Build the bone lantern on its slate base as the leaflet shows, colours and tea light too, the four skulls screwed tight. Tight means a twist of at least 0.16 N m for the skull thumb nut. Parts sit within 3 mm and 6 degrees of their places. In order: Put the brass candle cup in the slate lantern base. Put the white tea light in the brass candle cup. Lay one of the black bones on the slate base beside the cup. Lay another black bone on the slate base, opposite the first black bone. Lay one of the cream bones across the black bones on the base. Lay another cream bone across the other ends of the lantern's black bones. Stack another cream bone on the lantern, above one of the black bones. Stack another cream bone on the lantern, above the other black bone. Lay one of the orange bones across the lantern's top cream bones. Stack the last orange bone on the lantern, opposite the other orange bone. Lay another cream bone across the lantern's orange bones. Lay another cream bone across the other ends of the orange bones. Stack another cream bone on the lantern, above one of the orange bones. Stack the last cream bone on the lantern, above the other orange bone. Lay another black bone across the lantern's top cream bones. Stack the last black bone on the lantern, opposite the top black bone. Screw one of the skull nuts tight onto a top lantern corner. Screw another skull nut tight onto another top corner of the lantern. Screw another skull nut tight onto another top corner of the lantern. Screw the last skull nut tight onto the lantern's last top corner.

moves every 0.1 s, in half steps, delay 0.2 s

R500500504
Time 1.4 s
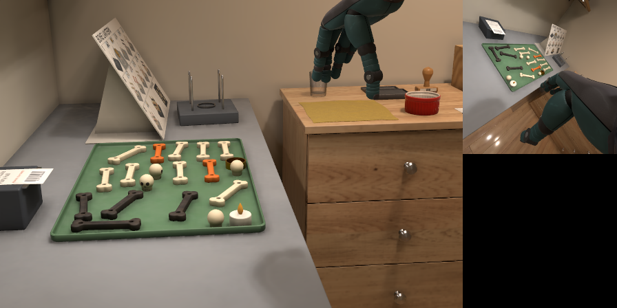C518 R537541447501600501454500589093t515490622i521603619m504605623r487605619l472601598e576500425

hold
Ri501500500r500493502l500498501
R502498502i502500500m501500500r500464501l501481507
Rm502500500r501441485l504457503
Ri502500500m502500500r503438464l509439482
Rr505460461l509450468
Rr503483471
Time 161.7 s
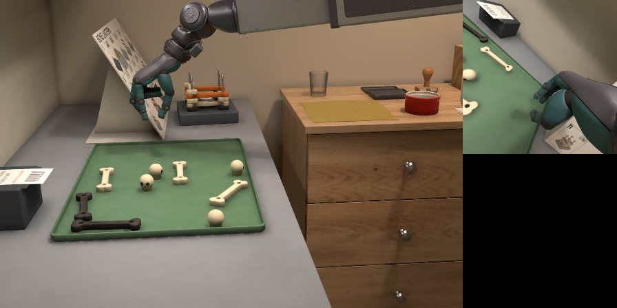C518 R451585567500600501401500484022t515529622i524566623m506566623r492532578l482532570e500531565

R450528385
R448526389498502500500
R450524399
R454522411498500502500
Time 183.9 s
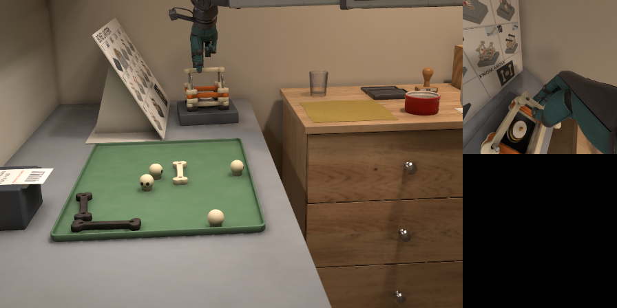C518 R473575667500600493485507599009t514534622i523558622m506558623r492529564l483531556e501521629

R500534500t501507498m500496498
R500538502t500502499i500499499m500499499r500500499
R500530502t500499500i500501500m500501500r500500501
R500518500r499500500
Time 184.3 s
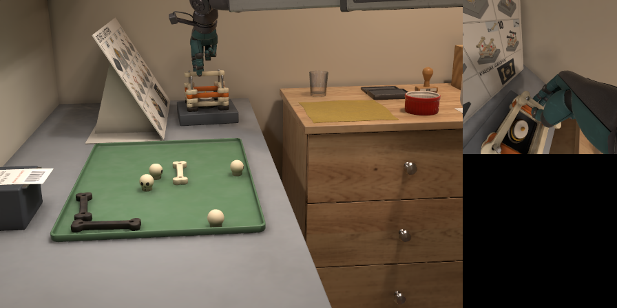C518 R473580667500600493485507599009t515534622i523558622m506558623r492529564l483531556e501525629

Ri500501500m500501500r500500499
Rt500499500i500501500m500501500r500500499
Rt500497500i500504501m500503500
Rt500494500i500506501m500506500r500500503l500500502
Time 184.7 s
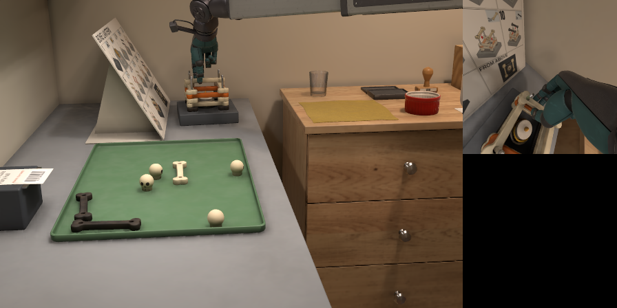C518 R473583667500600493485507599013t514532622i523560622m506560623r493529565l484531557e501527629

Rt500496500r499501505l499500505
Rt501499500r499501505l499501510
R500494500l499500506
R500472500r500501503
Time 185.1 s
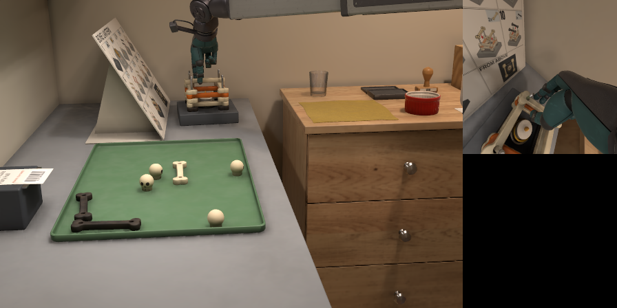C518 R473583667500600493485507599022t514528622i523565623m506566623r492529569l483531561e501527629

R500448498500498500500r500501503l500500505
R500440486500494500500
R497446468500490500500r499501503
R497466440500482500500r499501503l501501502
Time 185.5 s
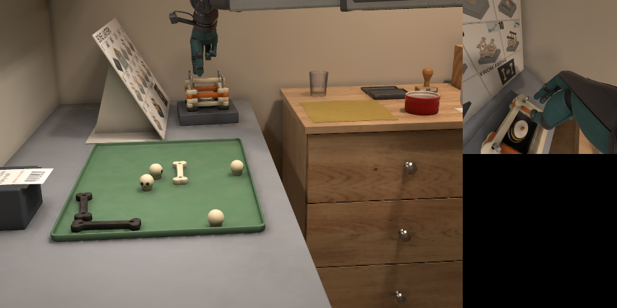C518 R473573665500600493483507598022t515529622i523566623m506566623r492531574l482531568e501520628

R494484412500472500500l501501502
R494496390502464500500r500500502
R494500378502460500500l500501502
R496506372500458500500
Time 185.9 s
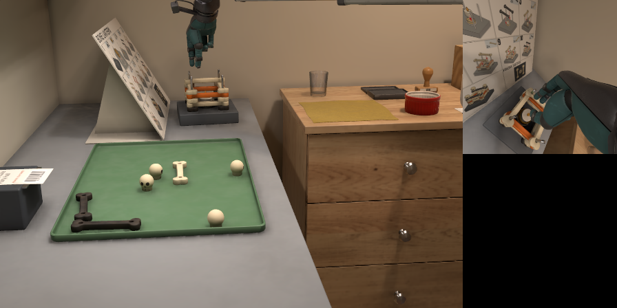C518 R472569645502600495462505592022t515529622i523566623m506566623r491532578l482532569e506516613

R494512372500458502500
R494520372500458502500
R494526374500458502500
R494530374500458502500
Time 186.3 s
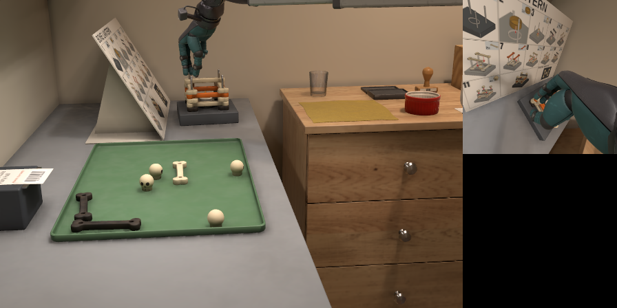C518 R471571621502600497438504579022t515529622i523566623m506566623r491531578l482532570e512518592

R494530374500460500500
R494528374500460500500
R492530374498458502500
R494530376498458502500
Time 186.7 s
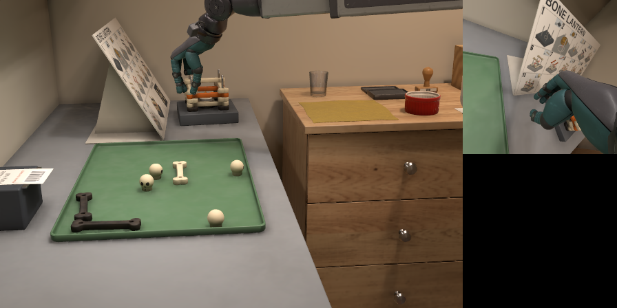C518 R470578591503600499416503554022t515529622i523566623m506566623r491531578l482532570e517523573

R494530374498458502500
R494530374498458502500
R492530376498460502500
R492530374498458502500
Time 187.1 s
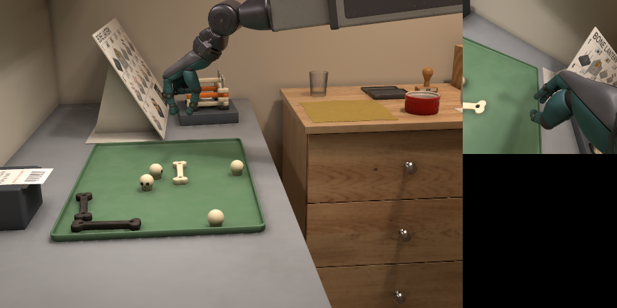C518 R469584564501600500403501526022t515529622i523566623m506566623r491531578l482532570e520528557

R494530376498460502500
R494530388498462502500
R494532404498468502500
R495536436498478502500
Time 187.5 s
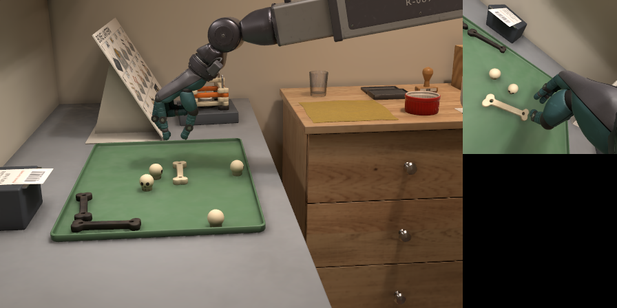C518 R468590541500600501400500501022t515529622i523566623m506566623r491531578l482532570e520534542

R495536464498488500500
R498524486
R498508498498498500500
hold
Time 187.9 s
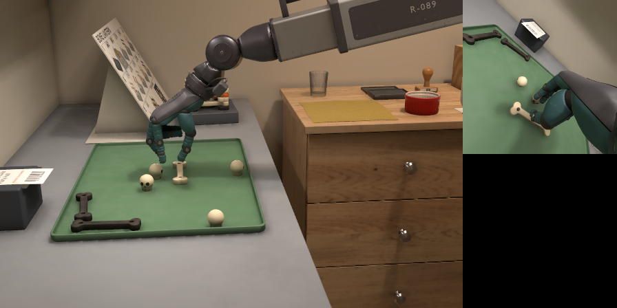C518 R467596531500600500401500490022t515529622i523566623m506566623r491531578l482532570e519539537

hold
R514506510
R526512514
R522520512498498500500
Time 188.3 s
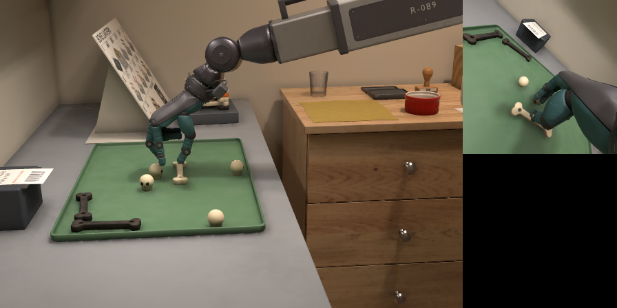C518 R468597532500600500401500489022t515529622i523566623m506566623r491531578l482532570e520540537

R508526508
R500530504500500500500
R500528502
R500518502
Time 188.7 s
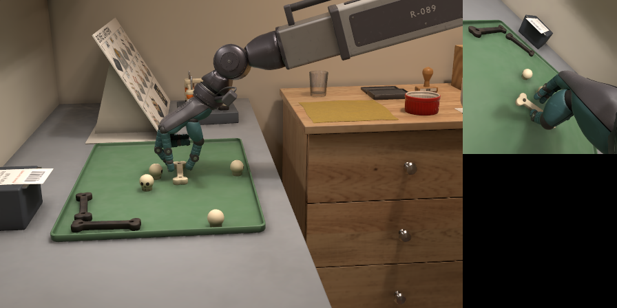C518 R471602533500600499401499489022t515529622i523566623m506566623r491531578l482532570e522544539

hold
hold
Rt500504500i500494499m500496500
Rt500506500i500493499m500495500
Rm500495500
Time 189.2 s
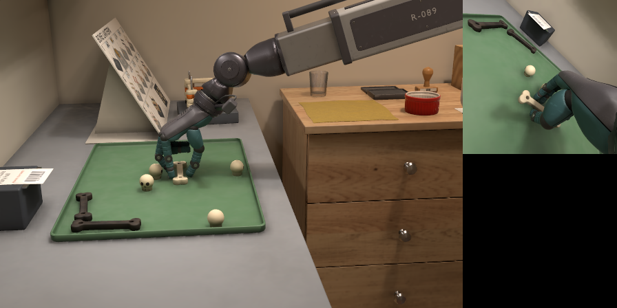C518 R471604533500600500401500489021t515529622i523565623m506566623r491531578l482532570e522546539

Rt500506499i500496499m500495500
Rt500505499i500496499m500495500
Rt500501499i500501500m500495500
Rt500503498i500502500m500499499
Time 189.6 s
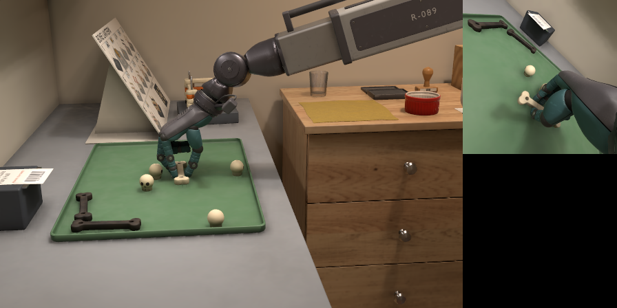C518 R471604533500600500401500489011t515533623i523559622m506560623r491531578l482532570e522546539

Rt500508497i499500500m500497498r500499498l501500499
Rt501513496i499497500m500496497r500499496l502499496
Rt501511497m500495498
Rm500494497r500499496l502499496
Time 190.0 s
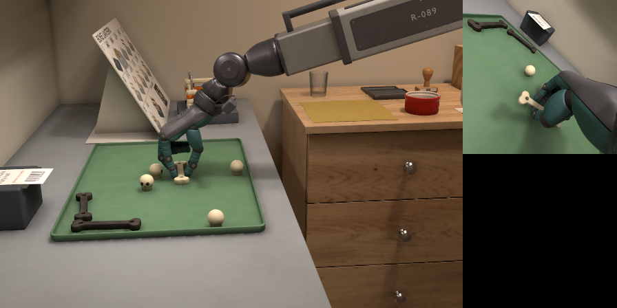C518 R471604533500600500401500489010t515534621i523560622m506559623r491531578l482532570e522546539

Rt500508497i500496499r500499496l502500496
Rr500499496l501499496
Rr500499496l501499496
Rr500499496l501499496
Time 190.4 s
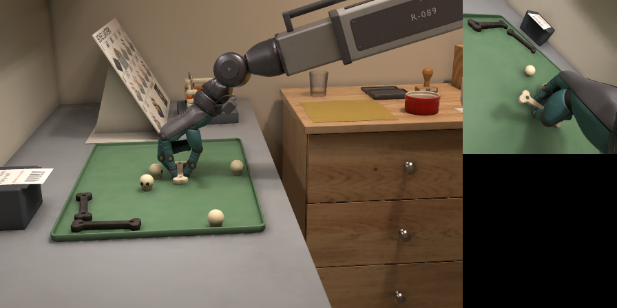C518 R471604533500600500401500489009t516535622i523560622m507559623r492530573l484531563e522546539

R500486502
R500460502r500499496
R500438510500504500500
R502432524500508498500t501509497r500499496l500501499
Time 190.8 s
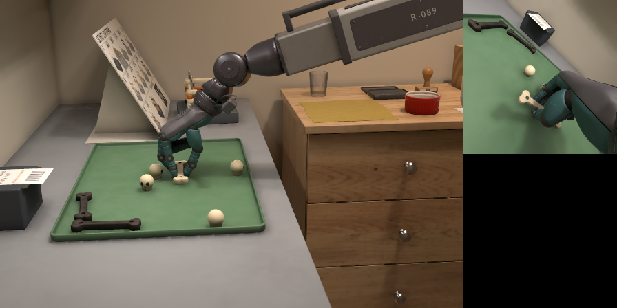C518 R471602533500600500401500489009t516535622i523559622m507559623r492529570l484530559e522543539

R503440550500518498500
R503456580500530500500
R504468606500540500500m499495498r500500497l500501499
R506470620500546500500
